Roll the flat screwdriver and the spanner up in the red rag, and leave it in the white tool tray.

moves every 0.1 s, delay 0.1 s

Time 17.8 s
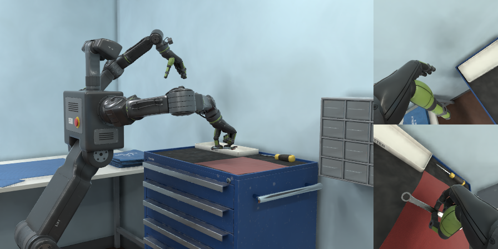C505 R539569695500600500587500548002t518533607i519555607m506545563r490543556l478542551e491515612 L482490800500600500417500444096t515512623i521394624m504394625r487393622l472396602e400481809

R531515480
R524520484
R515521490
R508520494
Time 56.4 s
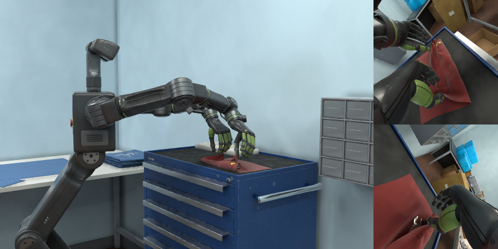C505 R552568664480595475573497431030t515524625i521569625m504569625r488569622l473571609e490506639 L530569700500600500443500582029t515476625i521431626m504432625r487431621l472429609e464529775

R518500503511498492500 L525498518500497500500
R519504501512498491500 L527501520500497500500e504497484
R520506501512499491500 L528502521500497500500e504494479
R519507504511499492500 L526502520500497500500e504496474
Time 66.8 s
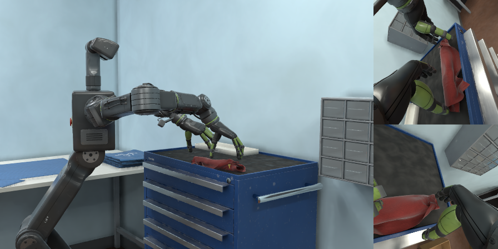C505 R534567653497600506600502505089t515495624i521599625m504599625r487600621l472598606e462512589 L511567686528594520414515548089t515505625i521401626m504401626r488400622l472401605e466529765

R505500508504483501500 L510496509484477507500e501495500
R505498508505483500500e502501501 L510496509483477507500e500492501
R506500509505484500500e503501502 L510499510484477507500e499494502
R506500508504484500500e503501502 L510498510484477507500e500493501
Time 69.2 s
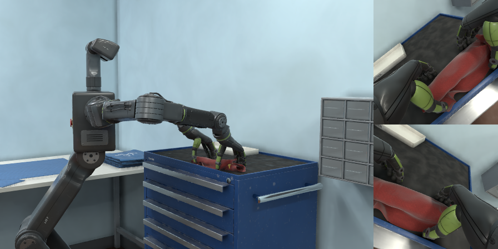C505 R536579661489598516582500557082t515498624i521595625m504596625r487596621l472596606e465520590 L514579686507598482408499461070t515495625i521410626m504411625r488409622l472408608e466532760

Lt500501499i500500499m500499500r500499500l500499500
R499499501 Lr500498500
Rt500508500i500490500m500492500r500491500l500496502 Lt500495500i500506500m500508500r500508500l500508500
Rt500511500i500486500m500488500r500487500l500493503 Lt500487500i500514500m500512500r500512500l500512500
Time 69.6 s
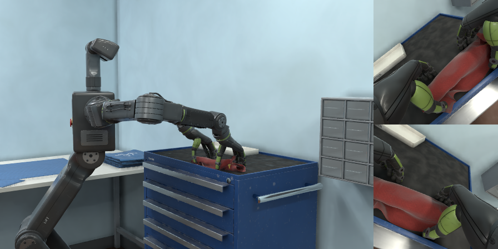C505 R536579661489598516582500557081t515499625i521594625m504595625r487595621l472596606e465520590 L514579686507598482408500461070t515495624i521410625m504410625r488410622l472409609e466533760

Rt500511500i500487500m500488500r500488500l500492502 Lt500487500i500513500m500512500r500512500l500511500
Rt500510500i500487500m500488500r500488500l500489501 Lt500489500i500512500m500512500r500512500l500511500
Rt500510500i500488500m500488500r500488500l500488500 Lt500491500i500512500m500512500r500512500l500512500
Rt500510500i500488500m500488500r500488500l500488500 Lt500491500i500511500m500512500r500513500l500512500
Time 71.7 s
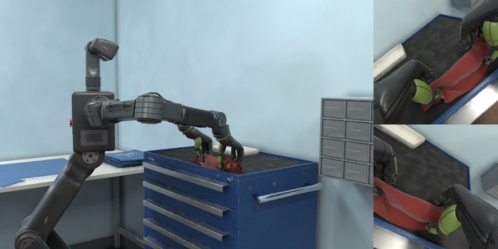C505 R536578661490598516582499557041t515514624i521561624m504579626r487564622l472565609e465520590 L515579686507598482408500461005t516461623i521443625m504438626r488446622l472445609e466532759

Ri500494498 Lt499501501i500501500
Rt502521497r500499500l500499500 Lt499502501
Lt499498500i500502500m500505499r500501499
Lt500492497i500506498m500507498l501501500
R498502500r500499499 L498501500t501486495i500509497m501508497r500501500
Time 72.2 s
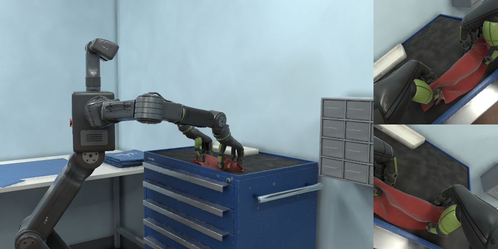C505 R536578661490598516582499557041t515514624i521561624m504579627r487563622l472564609e465520590 L515578686507598482408500461006t516462623i521443625m504439626r488447622l472445609e466532759

Ri499493498m500486497 Lt501486495m501509497r500501500l500501500
Lt500491497i499505498m501507497l500501500
R498501500r500499500 L498500501t500498499i499503499m500505498r500501500
R498498500 L498497501t500499500r500501500l500501500
R499494500t502522497 L499493501
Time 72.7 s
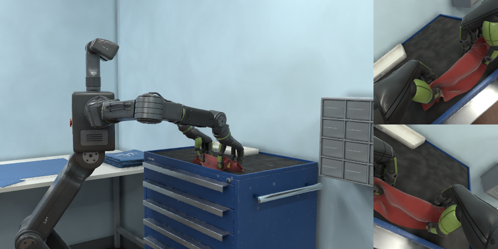C505 R536578661490598516582499558041t514514624i521561625m504578627r487563621l472564609e465519590 L515578686507598482408500461002t516460623i521444625m504440626r488448622l472446609e466532759

R499487501r500498500l500499500 L499486501t500497499m500504499e501489498
R499480503t502522496i500490497m501490497r500497500l500498500e501492502 L499479503t500494498i500503499
R499474506t502516497i500490498m501495499r500495499l500497500 L498475505t500493498i500504499m500503499r500501500
R500469508t501513498i500490498m500498500r501496499 L500471508t500492497i500505498e499481505
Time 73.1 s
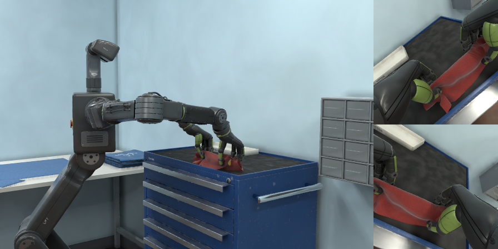C505 R536574661489598516582500557033t515517625i521564625m504566624r487564622l472563609e465518590 L515574686507598482408499461001t516461623i521445625m504444625r488448622l472447609e467528760

R500473508t501516497i499489497m500497500l500498500e504492505 L500473509t501491497m500503499l500501500e499478504
R500476507t501519497i499488497m500497500 L500475507t501490497i500506498m500504499e499479501
R501481505t500521496i499487496m500496499r500496498l501499500 L500482504t501489496i499507498e499488501
R499492503t501523495i500486496m500495499l501499500 L499493503t501488495i499508497r500501500
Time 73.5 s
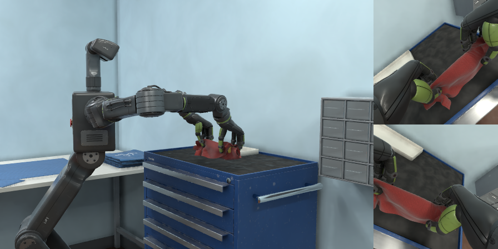C505 R537562664489598516582500557033t516517625i521564626m504565625r487563622l472560609e466514591 L515562689507598482408500461000t516460623i521445625m504445625r488449622l472448609e466519762

Rt500524495i500485496l500498500 Lt501486495i499509497m501505498l500501500
L499498501t501485494i500510496
Rr501497499 Lt501484494
Rt500525495i499485495m500495498l500499500 Lr500501500
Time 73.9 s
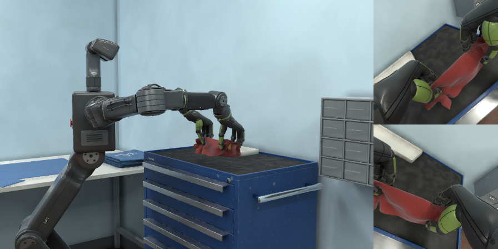C505 R537560665489598516582500557032t517516625i521563626m504564625r487563622l472559609e466513592 L515561690507598482408500461000t516460623i521446625m504446625r488450622l472449609e466518763

hold
hold
hold
hold
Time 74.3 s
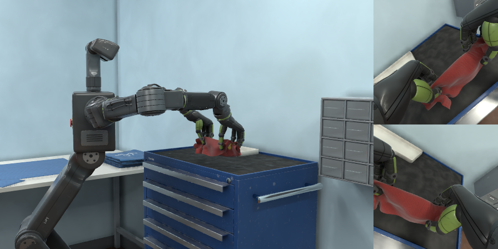C505 R537561665489598516582500557032t517516625i521563626m504564625r488563622l472558609e466513592 L515560690507598482408500461000t516460623i522446625m504446625r488451622l472449609e466518763

hold
R500496508500500499500 L500496509501500499500
R502494517501500498500 L502494518501500498500
R505492526502500497500 L505492527502500497500
R506491533502500497500 L507490533503500497500
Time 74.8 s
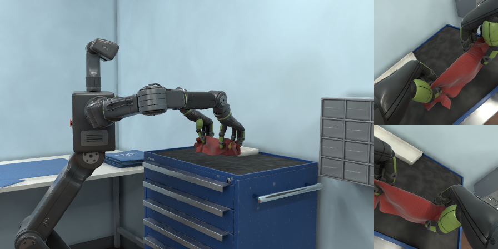C505 R538560668490598517582498557032t517516625i521563626m504564625r488563622l472558609e467512593 L516560693508598483408501461000t516460623i522446625m504446625r488451622l472449609e466518766

R507491537502501496500 L508491538503500496500
R508492540503501495500 L508492542503501496500e492495531
R508494543504501495500 L509494545504501496500e490496533
R509495545504501495500 L510495546504501495500e488498534
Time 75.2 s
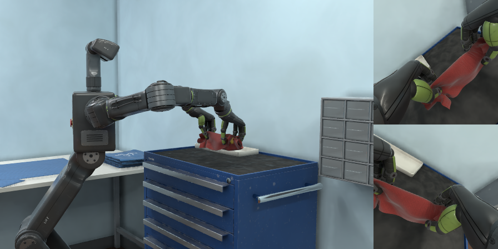C505 R542557684496598521582492556032t518517625i521563626m504564625r488563622l472558609e474510601 L520556709514598488408508462000t516460623i522445625m504446625r488451622l472449609e463516778

R509496546504501495500 L510497547504501495500e486501535
R509497547504501495500 L510497549504501495500e485502533
R509497547504501494500 L510497549504501496500e483501532
R509497547503501494500e516497538 L510497548504501495500
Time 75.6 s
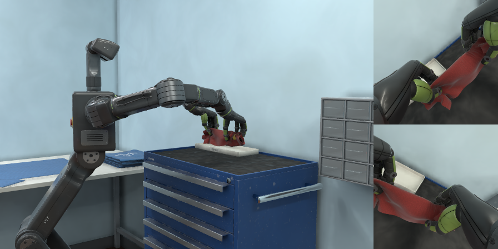C505 R547555704503596527582483554032t518517625i521563626m504564625r488563622l472558609e482507614 L526555730521598493408517464000t516460623i522445625m504446625r488451622l472449609e457516793

R509498547503501495500e514497539 L510498548504501495500
R509499547504501495500e513500540 L510499548504501495500
R509501546504501494500i499485495 L510500548503501495500
R510501546504501494500 L510501548503502495500
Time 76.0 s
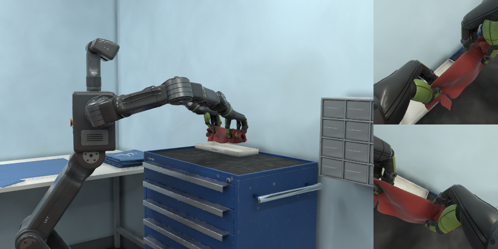C505 R551555725510594532582474551031t518517625i521563626m504564625r488563622l472558609e488506631 L531555751528596499409526467000t516460623i522445625m504446625r488451622l472449609e449517806

R510501546504501495500 L510502548504502495500
R509501545504502495500 L510502547504501495500
R509502542503502494500 L509503543504500495500
R508503538503501495500 L508504539503501496500e486504512
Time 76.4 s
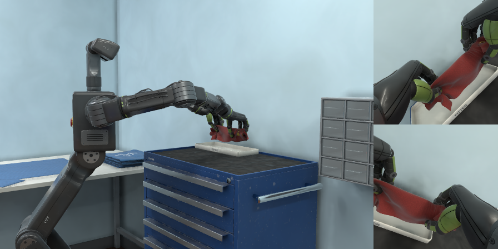C505 R556556746517591537581465548031t518517625i521563626m504564625r488563622l472558609e492510649 L537556773535594503411534471000t516460623i522445625m504446625r488451622l472449609e440521816

R507505532503501496500 L507505534503501496500
R506506526502501496500 L506504528502501496500
R505504520502501496500 L504505521502500497500
R503503514 L503503515
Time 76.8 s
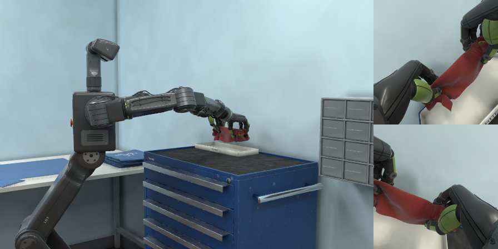C505 R560559762523589540579459545031t518517625i521563626m504564625r488563622l472558609e491516665 L541559789540591506412540474000t516460623i522445625m504446625r488451622l472449609e434523821

R501501506501500499500l500499500 L501501507501500499500
hold
L499498498
R498499497
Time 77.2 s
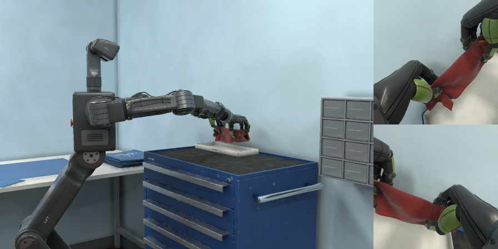C505 R561560766525588541578457544031t518517625i521563626m504563625r488563622l472557609e491518670 L542560793542591508413542474000t516460623i522445625m504446625r488451622l472449609e433525822

hold
Ri500484495
R498499498 L499499498
R498500497 L499498497
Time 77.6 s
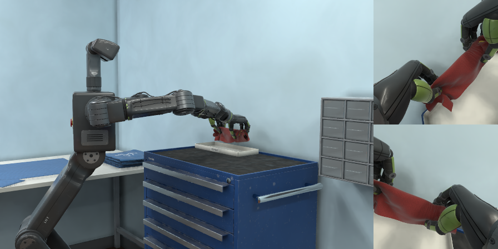C505 R561560766525588541578457544031t519517625i521563626m504563625r488563622l472557609e491518670 L542560793542591508413542474000t516460623i522445625m504446625r488451622l472449609e433525822

Rt498525494m501495499
R498499497
hold
hold
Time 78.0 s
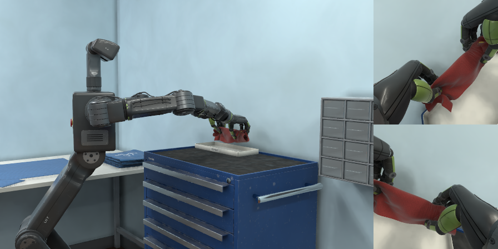C505 R561561766525588541579457544030t519518625i522563627m504562625r488563622l472557609e491518669 L542560793542591508413542474000t516460623i522445625m504446625r488451622l472449609e433525821

hold
hold
hold
Rl501499500
hold
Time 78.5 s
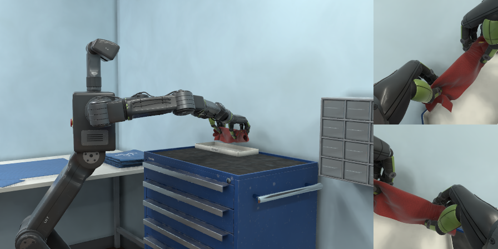C505 R561561766525588541579457544030t519518625i522563627m504562625r488563622l472557609e491518669 L542560793542591508413542474000t516460623i522445625m504446625r488451622l472449609e433525821

hold
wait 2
R497504498 L499505500500501500500
R497511499 L499511500
R496516499 L498517500500501500500
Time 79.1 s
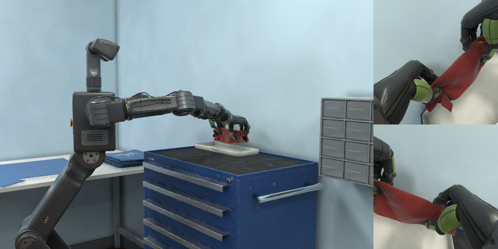C505 R561562766525588541579457544030t519518625i522563627m504562625r488563622l473556609e491519669 L542562793542591507413542475000t516460623i522445625m504446625r488451622l472449609e433525822

R495518498 L497519499
R492518495 L494517497500501500500
R491516493 L492513494e500503500
R491514493i498483495 L492511493
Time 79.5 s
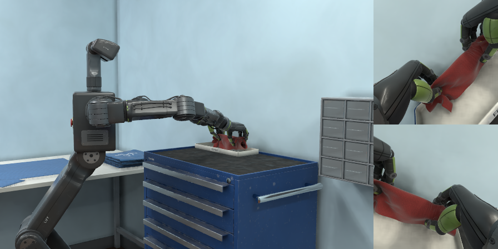C505 R559570765525587541579456544029t520518625i522563627m504562625r488562622l473556609e491524668 L540570793541591506412542476000t516460623i522445625m504446625r488451622l472449609e432529822

R491512494500500500500 L493508494
R493510495m500495498e500505497 L494506496
R496508496 L496503497
R497504497t497524494 L498501498
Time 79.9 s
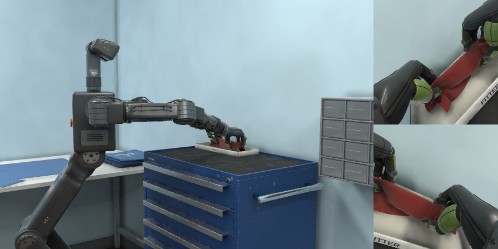C505 R557575763526587541579456544029t520519625i521564627m504562625r488562622l473556609e492527665 L538574791542591506412542476000t516460623i522445625m504446625r488451622l472449609e431531823

hold
hold
hold
Rt497523495 Li498510496
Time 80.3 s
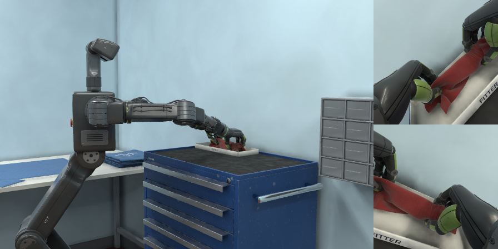C505 R557576763525587542579456544029t520519625i521564627m504562625r488562622l473556609e492528665 L538574790542591506412542476000t516460623i522445625m504446625r488451622l472449609e431531823

R499498499t497517497i500490497m500500499r500503500l499506501 Lt500493497i499504498m500499499r499494501l499495501
Rt496504499i500505498m500510500r500511500l499514501 L499497499t499507500i499492500m500490500r500489500l498487501
R499497499t495495500i500515498m500515500r500513500l500522500 Lt499517501i500485500m500487500r500480500l500481500
Rt496491500i500516498m500516500r500511500l500519499 L499497499t499519501i500484500m500486500
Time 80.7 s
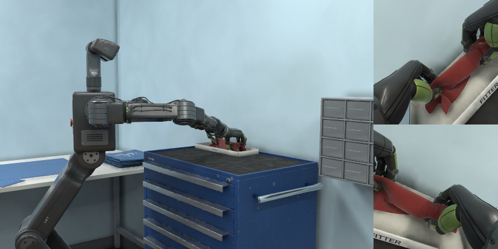C505 R557576763525587541579456544031t517522624i521567626m504568625r488570622l472566610e492528665 L538574791542591506412542476007t516462623i521441625m504440625r487443622l471440610e431531823

R498496498t498491500r500509500l501512499 L498496498t499512501i500491500m500491500r500489500
R496492497i500504500m500504500l500506499 L497492497l501495499
R494487495t500497500 L495487495t500501500
R492479494t501500500 L492479494
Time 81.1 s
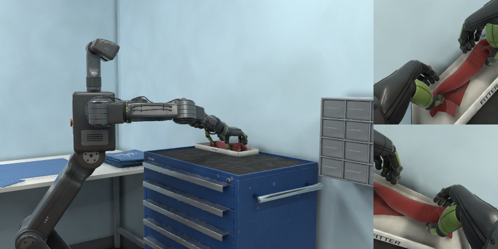C505 R556574763526587541578456544054t515512624i521581625m504581625r488580622l472582609e492527664 L537572790542591506412542476034t515478624i521429625m504429625r487429622l472427609e431530823

R490473491t500501500 L490472493500500501500
R487470488500501501500t500501500 L485470491
R485471482499501502500 L479471490499500502500
R480473474497500504500 L470473489497500504500
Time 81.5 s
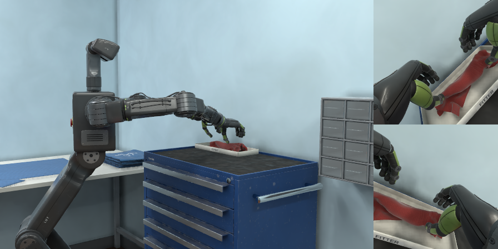C505 R552563759525588541579457543053t515513624i521581625m504581625r488581622l472583609e493519658 L532561787541591506412541476034t515478624i521429625m504428625r487428622l472426609e429526824

R476474467496500506500 L462474487496500506500e485484507
R474475463496500507500 L457476485496500506500e482483508
R473475462496500507500 L455477485495500506500
R473475462495500507500 L456477486495500507500
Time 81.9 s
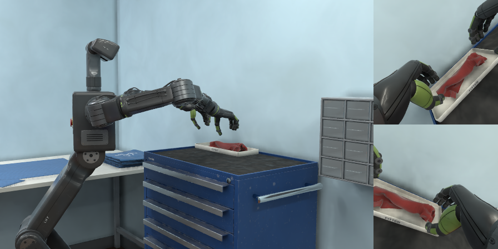C505 R541552745518591536582466545053t515513624i521581625m504581625r488581622l472583609e491507644 L515550782534594501409533474034t515478624i521429625m504428625r487428622l472426609e421519828

R474477464495500507500 L458478487496500507500
R478480470496500506500 L465482489496500506500
R483484476497499504500 L474486491497500505500
R491491487 L487492495
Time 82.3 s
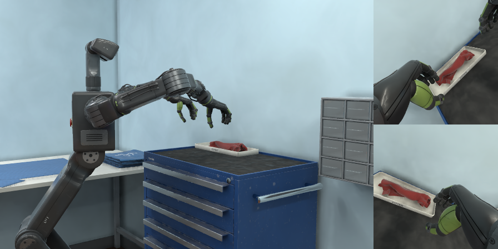C505 R531542730510595530585476547053t515513624i521581625m504581625r488581622l472583609e485498630 L498542777525597495407523472034t515478624i521429625m504428625r487428622l472426609e414515830

R497497496499500501500 L496497498
hold
hold
R499499499
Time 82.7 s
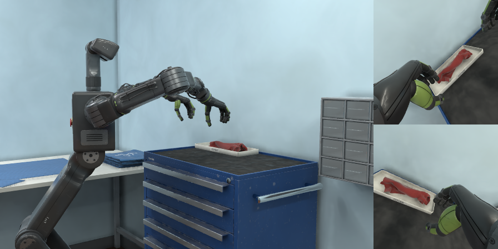C505 R529541729509595529585477548053t515513624i521581625m504581625r488581622l472583609e484497628 L496541776524597495406521472034t515478624i521429625m504428625r487428622l472426609e413514831

hold
hold
R500498499 L499498498
hold
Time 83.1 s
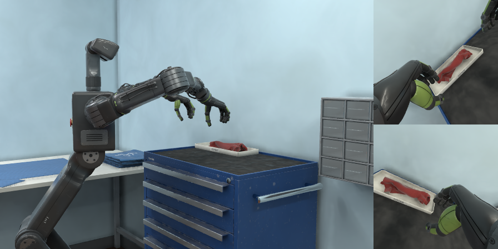C505 R529541728509595529585477548053t515513624i521581625m504581625r488581622l472583609e484497628 L496541776524597495406521472034t515478624i521429625m504428625r487428622l472426609e413514831

L499499499
hold
hold
hold
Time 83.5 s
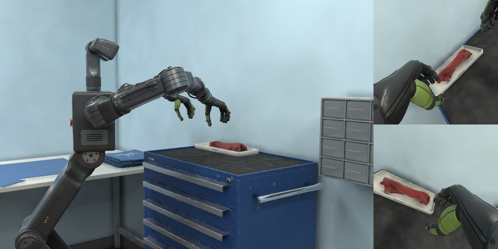C505 R530541729509595529585477548053t515513624i521581625m504581625r488581622l472583609e484497628 L496541776524597495406521472034t515478624i521429625m504428625r487428622l472426609e413514831

hold
hold
hold
hold
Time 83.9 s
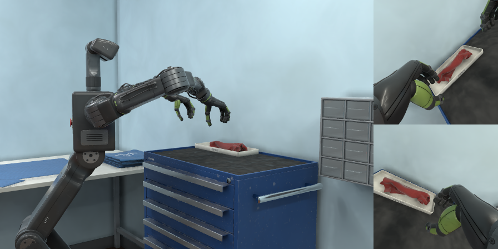C505 R530541729509595529585477548053t515513624i521581625m504581625r488581622l472583609e484497628 L496541776524597495406521472034t515478624i521429625m504428625r487428622l472426609e413514831

done
